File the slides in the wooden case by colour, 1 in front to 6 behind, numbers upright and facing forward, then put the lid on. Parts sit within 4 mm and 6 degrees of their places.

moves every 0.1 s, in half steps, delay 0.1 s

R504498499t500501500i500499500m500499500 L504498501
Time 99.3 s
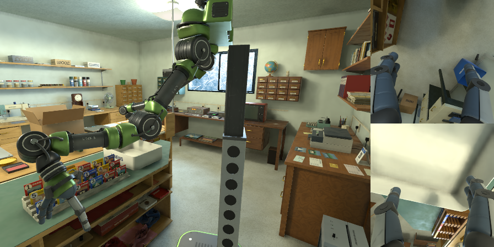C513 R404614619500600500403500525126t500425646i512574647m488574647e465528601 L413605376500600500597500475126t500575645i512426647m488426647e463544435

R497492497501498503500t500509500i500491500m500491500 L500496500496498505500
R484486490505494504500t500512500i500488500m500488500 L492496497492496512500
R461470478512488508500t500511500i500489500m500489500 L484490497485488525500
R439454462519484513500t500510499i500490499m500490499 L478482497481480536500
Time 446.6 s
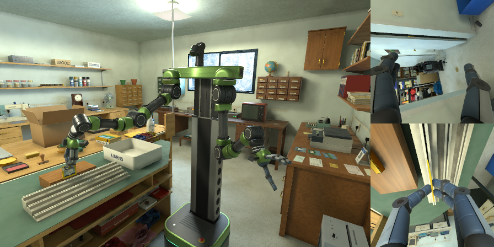C513 R350611489491596472582491443000t500492645i512507647m488508646e423564562 L604600441529531410490595529126t500575645i512426647m488426647e567617553

R499454510
R488446536
R477448568
R464462600497498501500
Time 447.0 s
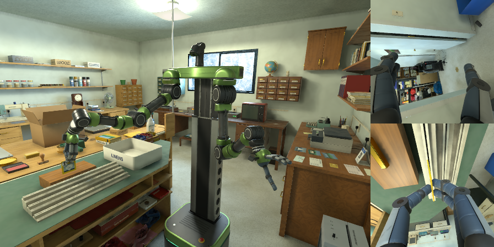C513 R348603492491596472582491443000t500492645i512507647m488508646e422566564 L604600441529531410490595529126t500575645i512426647m488426647e567617553

R457480621
R452492629497500501500
R452496629497500501500
R452496629497500501500
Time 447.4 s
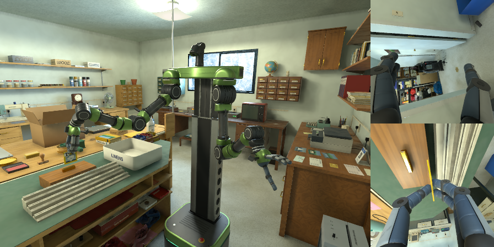C513 R340599515490595471582491444000t500492645i512507647m488508646e419577576 L604600441529531410490595529126t500575645i512426647m488426647e567617553

R455498628497500501500
R454496630497500501500
R455496628497500501500
R454496630497500501500
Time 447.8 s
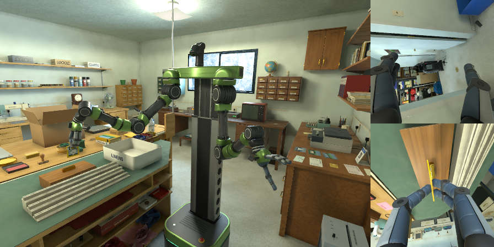C513 R332599534490595469582491444000t500492645i512507647m488508646e416583588 L604600441529531410490595529126t500575645i512426647m488426647e567617553

R458498629497500501500
R462496631497500501500
R470496633497500503500
R477496636
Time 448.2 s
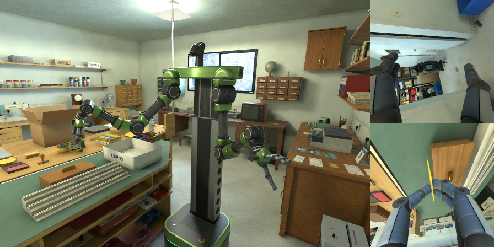C513 R324599556489594467582490444000t500492645i512507647m488508646e413587599 L603600441529531410491595529126t500575645i512426647m488426647e567617553

R484496636497500503500
R492496637
R503496636497500501500
R513496635497500501500
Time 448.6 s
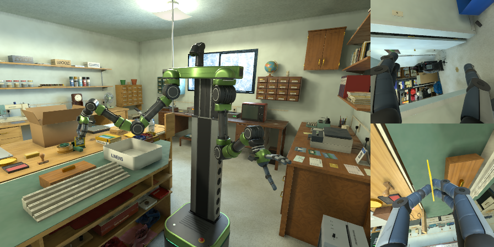C513 R321598580488593466583491444000t500492645i512507647m488508646e413591611 L603600442529531409491595529126t500575645i512426647m488426647e567617553

R524496635
R535496632497500501500
R545496629
R557496625
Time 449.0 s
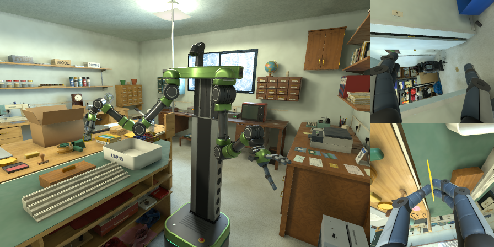C513 R325598603487592464583490445000t500492645i512507647m488508646e417596623 L603600442529531409491595529126t500575645i512426647m488426647e567617553

R565496619499498502500
R576498612
R584496609497500501500
R590498602
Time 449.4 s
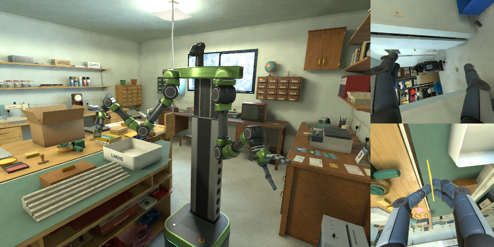C513 R336597624486592463583491445000t500492645i512507647m488508646e424602632 L603600442529531410491595529126t500575645i512426647m488426647e567617553

R593496601498500499500
R595498600
R595498600
R595498600498500499500
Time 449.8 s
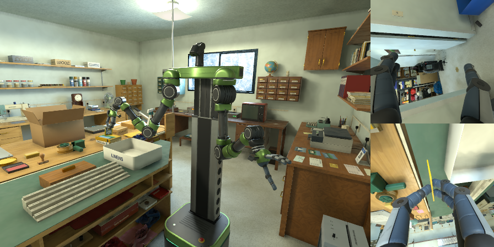C513 R352597641486592462583490445000t500492645i512507647m488508646e434607640 L603600442529531410491595529126t500575645i512426647m488426647e567617553

R593498599
R590508596497500501500
R582520587
R558532560
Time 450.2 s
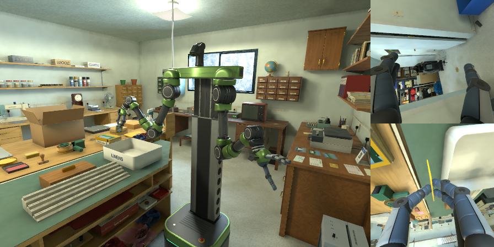C513 R367598658485591461583490445000t500492645i512507647m488508646e443610645 L603600442529531410491595529126t500575645i512426647m488426647e567617553

R531538532
R511530510
hold
hold
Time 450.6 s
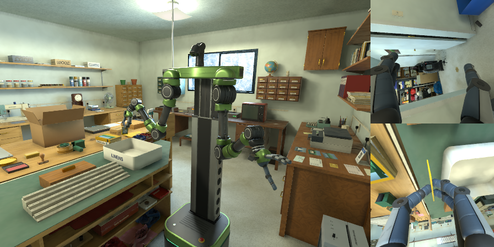C513 R373603664485591461583490445000t500492645i512507647m488508646e448612645 L604600442529531410490595529126t500575645i512426647m488426647e567617553

hold
hold
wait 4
Rt500508497i500491496 B497501500
B489503500
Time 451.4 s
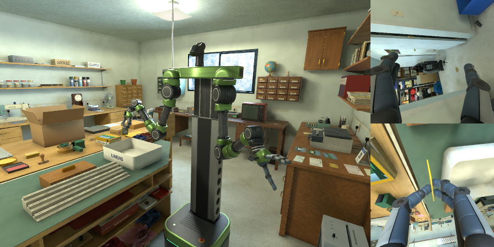C513 R373604664485591461583490445000t500492645i512507647m488508646e449612645 L603600442529531410491595529126t500575645i512426647m488426647e567617553

R504498501 B478505500
B466508499
B455511499
B446513499
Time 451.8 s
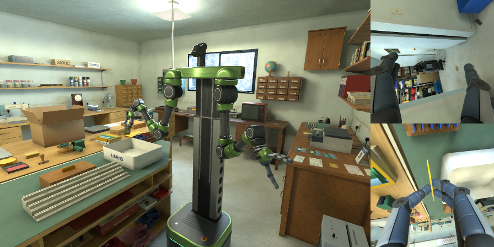C513 R380604671485591461583490445000t500491645i512506647m488507646e459612654 L611600448529531410491595529126t500575645i512426647m488426647e577617561

B440515499
B436516499
B434516499
B435515499
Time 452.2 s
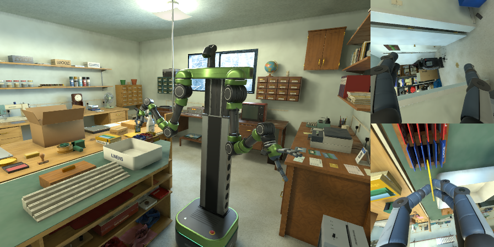C513 R405604691485591461583490445000t500491645i512506647m488507646e480612671 L634600467529531409491595529126t500575645i512426647m488426647e598617578

R500500500 B438515499
B443514499
B450512500
B460510500
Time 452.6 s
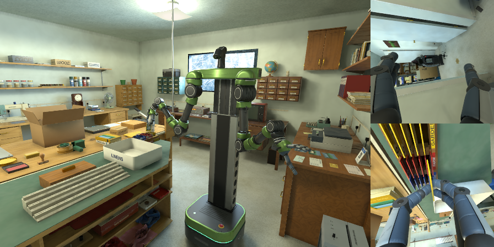C513 R424604707485591461583490445000t500491645i512506647m488507646e499612687 L654600483529531409491595529126t500575645i512426647m488426647e617617594

B471507500
B482504499
hold
hold
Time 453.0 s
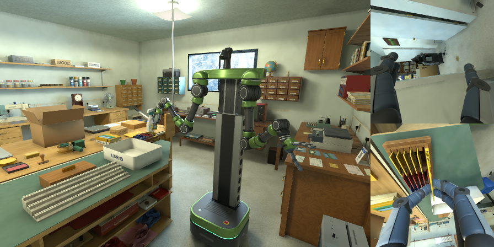C513 R432603713485591461583490444000t500491645i512506647m488507646e507612692 L661600489528531409490595529126t500575645i512426647m488426647e624617600

hold
hold
hold
hold
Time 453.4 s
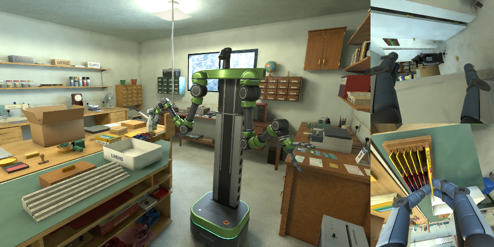C513 R430604712485591461583490444000t500491645i512506647m488507646e506612692 L659600488529531409491595529126t500575645i512426647m488426647e624617599

hold
hold
hold
R499510502
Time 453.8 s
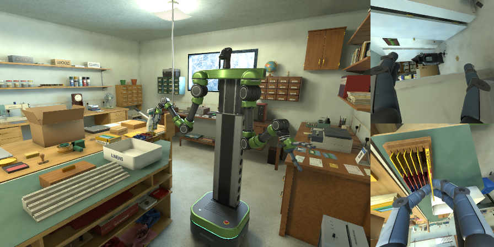C513 R431604712485591461583490444000t500491645i512506647m488507646e506612692 L660600488529531409491595529126t500575645i512426647m488426647e624617599

R499522504
R498542506498502499500
R498556506
R499554504
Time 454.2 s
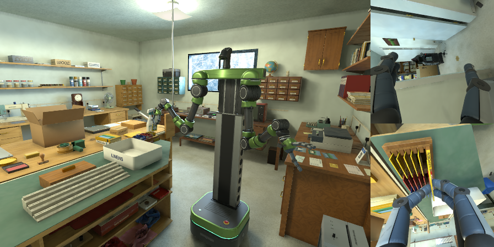C513 R430608713485591461582490444000t500491645i512506647m488507646e509613691 L660600488529531409491595529126t500575645i512426647m488426647e624617599

R501542503
R501524503
R502514501
hold
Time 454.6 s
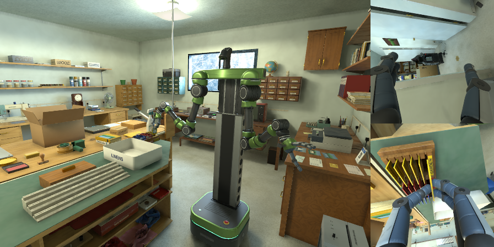C513 R430616713485591461582489444000t500491645i512506647m488507646e512614689 L660600488529531409491595529126t500575645i512426647m488426647e624617599

hold
hold
R500506500500502500500
R500516500
R500522500
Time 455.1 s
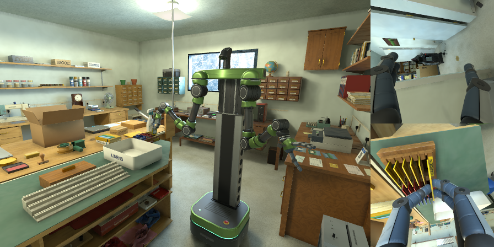C513 R430617713485591461582489443000t500491645i512506647m488507646e513614688 L660600488529531409491595529126t500575645i512426647m488426647e624617599

R502520501
R503516503
R506512506
R504510506503500499500
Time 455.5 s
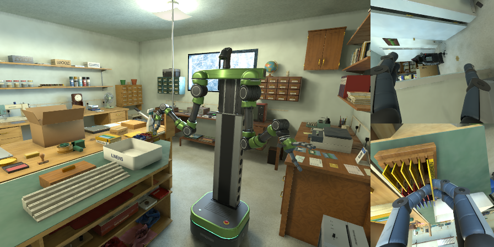C513 R430620713485591461582489443000t500491645i512506647m488507646e515615687 L660600488529531409491595529126t500575645i512426647m488426647e624617599

R503510503505500497500
R499516497510500497500
R498520493512500496500
R498522489515500494500
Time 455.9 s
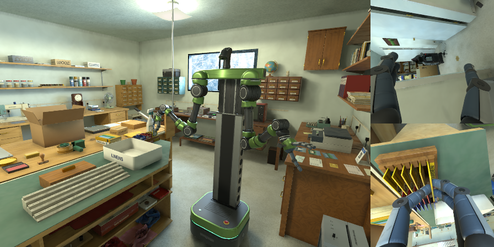C513 R430623713486592464581490443000t500491645i512506647m488507646e515615686 L660600488529531409491595529126t500575645i512426647m488426647e624617599

R496520488515500494500
R497516490515500494500
R497514495510500495500
R499508497
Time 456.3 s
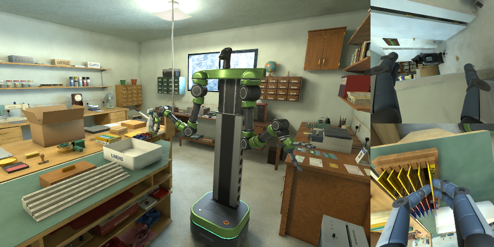C513 R429626712489595472581492442000t500491645i512506647m488507646e516615684 L660600488529531409491595529126t500575645i512426647m488426647e624617599

R500504500
hold
hold
Rt500504498i500496498m500497499
R502498501t500499500i500499500m500499500
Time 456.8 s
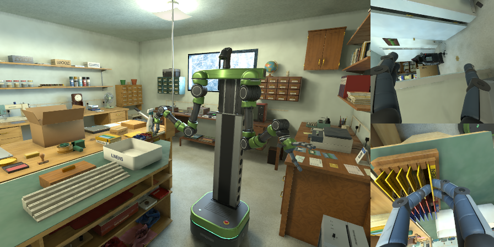C513 R429627711490596474581492442000t500491645i512506647m488507646e516615684 L660600488529531409491595529126t500575645i512426647m488426647e624617599

R502496501t500498500i500502500m500502500
R502492501t500499500i500501500m500501500
R502478501t500499500i500502500m500502500
R499464497t500501500i500501500m500500499
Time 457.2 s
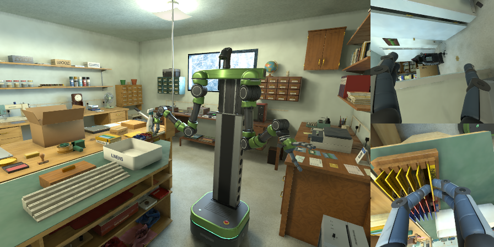C513 R429627711490596473581492442002t500489645i512508647m488509647e516615684 L660600488529531409491595529126t500575645i512426647m488426647e624617599

R491444478t500491500i500510500m500509500
R480434453499500502500t500488500i500513500m500512500
R470448420i500512500
R461470398499500504500m500507500
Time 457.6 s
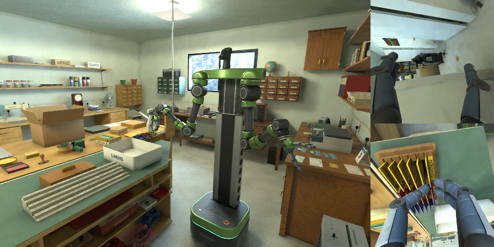C513 R427617706489596474581493442019t500481645i512517647m488517646e510614684 L660600488529531409491595529126t500575645i512426647m488426647e624617599

R455488383497500503500
R452492380496500505500
R452494380
R454496381497500503500
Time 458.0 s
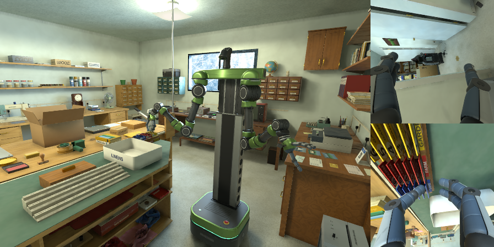C513 R419615686488595473581494442027t500477645i512521647m488522646e507613679 L660600488529531409491595529126t500575645i512426647m488426647e624617599

R454496381497500503500
R453496383496500505500
R453496383
R454496381498498506500
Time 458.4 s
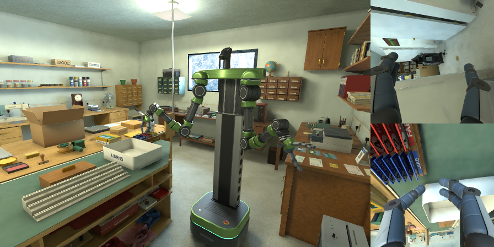C513 R411614665486595471581494442027t500477645i512522647m488522646e501611673 L660600488529531409491595529126t500575645i512426647m488426647e624617599

R454494381498498506500
R454494381
R451494382496500505500
R451494382
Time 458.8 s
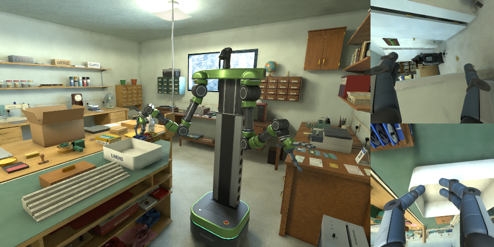C513 R401614642484594470582496443027t500477645i512522647m488522646e494608666 L660600488529531409491595529126t500575645i512426647m488426647e624617599

R451496382496500505500
R454496381496500505500
R454496381496500505500
R454494381
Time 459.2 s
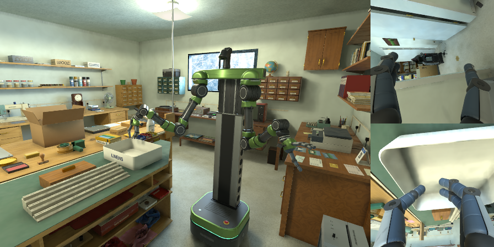C513 R394613623482593469582497443027t500477645i512522647m488522646e487603657 L660600488529531409491595529126t500575645i512426647m488426647e624617599

R454494381498500506500
R454494381498500506500
R454494381496500505500
R453494383496500505500
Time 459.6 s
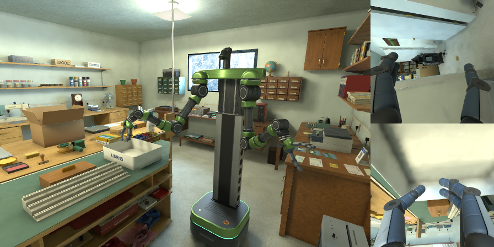C513 R385613602479592468582498443027t500477645i512522647m488522646e480595646 L660600488529531409491595529126t500575645i512426647m488426647e624617599

R453494383
R453494383496498505500
R454494385
R458498393496500505500
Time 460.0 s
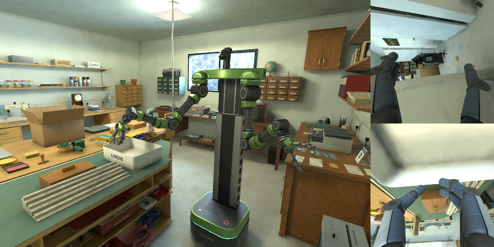C513 R377612581478592466582499443027t500477645i512522647m488522646e472582634 L660600488529531409491595529126t500575645i512426647m488426647e624617600

R469508422
R482520454
R493520483499500502500
hold
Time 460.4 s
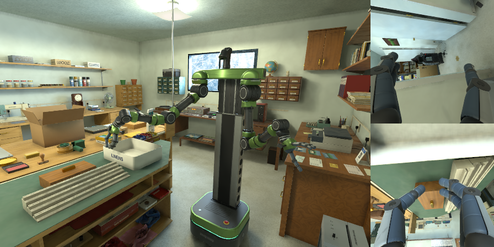C513 R372615567476591466582500443027t500477645i512522647m488522646e469572628 L660600488529531409491595529126t500575645i512426647m488426647e624617600

hold
hold
hold
B502500500
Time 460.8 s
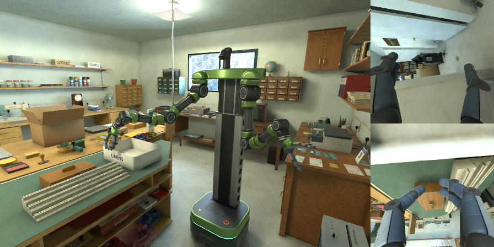C513 R371615567476591465582500443027t500477645i512522647m488522646e469572628 L660600488529531409491595529126t500575645i512426647m488426647e624617600

B509499500
B518498500
B528498500
B537497500
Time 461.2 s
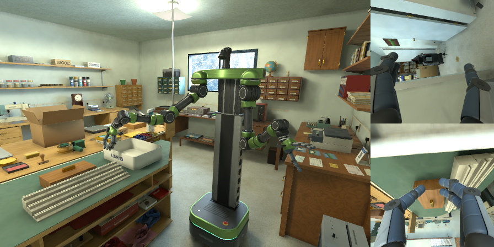C513 R368615563476591465582500443027t500477645i512522647m488522646e464572623 L656600484529531409491595529126t500575645i512426647m488426647e620617595

B545496500
B550496500
B554496499
B555495499
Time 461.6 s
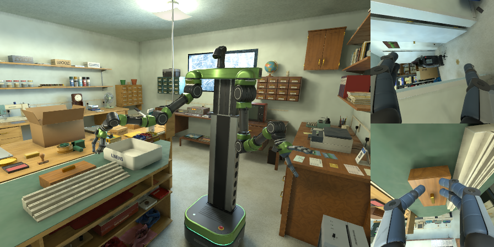C513 R353616547476591465582500443027t500477645i512522647m488522646e451572608 L641600468529531409491595529126t500575645i512426647m488426647e606617579

B555495500
B554495500
B551496500
B545496500
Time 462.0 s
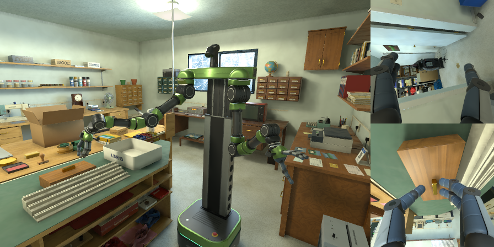C513 R336616529476591465582500443027t500477645i512522647m488522646e435572591 L624600449529531409491595530126t500575645i512426647m488426647e590617563

B537497500
B529498500
B521499500
B511499500
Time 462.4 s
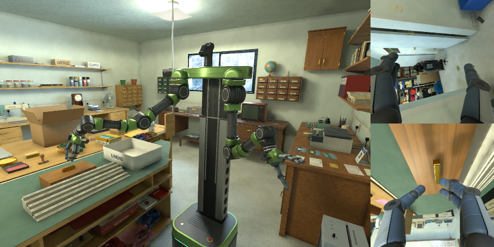C513 R329616521476591465582500443027t500477645i512522647m488522646e427573582 L617600441529531409491595529126t500575645i512426647m488426647e582617553

hold
hold
hold
hold
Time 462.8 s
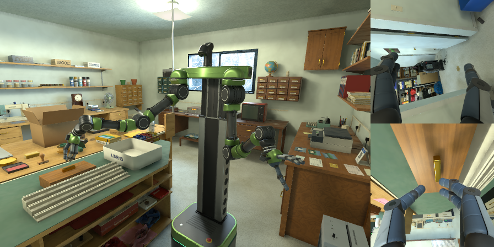C513 R329615521476591465582500443027t500477645i512522647m488522646e426572581 L617600441529531409491595529126t500575645i512426647m488426647e581617553

hold
hold
hold
hold
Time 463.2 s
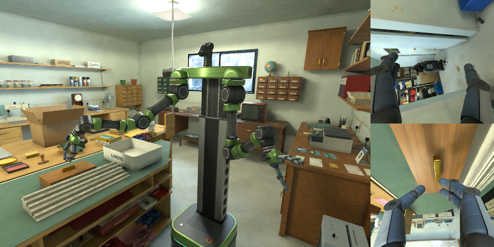C513 R328615520476591465582500443027t500477645i512522647m488522646e426572581 L617600441529531409491595529126t500575645i512426647m488426647e581617552

R503498503
R505508497
R510520491500498500500
R513534486
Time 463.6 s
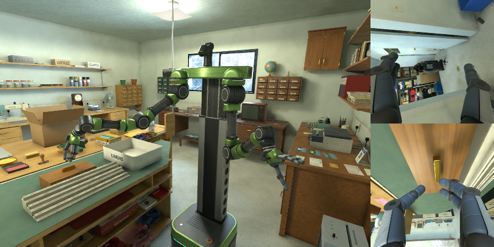C513 R329617520476591465582500443027t500477645i512522647m488522646e426572581 L617600441529531409491595529126t500575645i512426647m488426647e581617552

R513544486500498500500
R510546491
R506546496t500504500i500496500m500496500
R504536499t500506498i500495498m500496499
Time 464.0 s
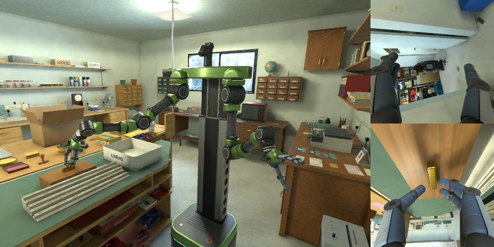C513 R330625517476591465583500444027t500478645i512521647m488521646e427572580 L617600441529531409491595529126t500575645i512426647m488426647e581617552

R504528501t500503500i500497500m500497500
Rt500507498i500494498m500495499
Rt500513495i500489497m500490497
R501500503t500501500i500498500m500499500
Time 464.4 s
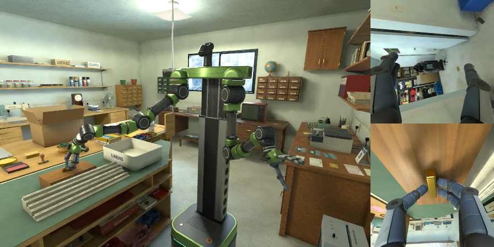C513 R331629517476591465583500444012t500486643i512515645m488515645e427572580 L617600441529531409491595529126t500575645i512426647m488426647e581617552

Rt500496502i500503501m500502501
Rt500508497i500494498m500494498
Rt500521489i500484493m500483493
Rt500527484i500478490m500478490
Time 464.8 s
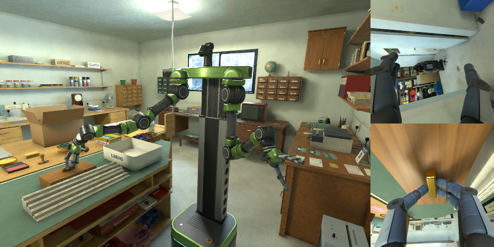C513 R331629517476591465583500444011t500486643i512514645m488514645e427572580 L617600441529531409491595529126t500575645i512426647m488426647e581617552

R501494503t500520490i500484493m500484493
R501480503t500518491i500484494m500485494
R501460503t500519491m500484494
R502426501t500520490i500482493m500483493
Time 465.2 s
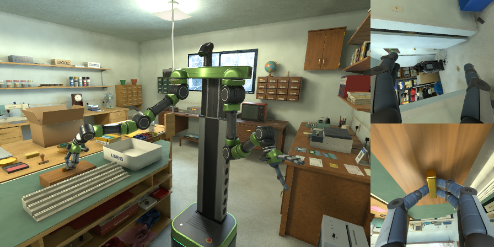C513 R330627517477591465583500444010t500487643i512514645m488514645e427573580 L616600441529531409491595529126t500575645i512426647m488426647e581617552

R503396503t500523488i500479491m500480491
R504374506t500526486i500477489m500477489
R507372517
R511394548i500476489
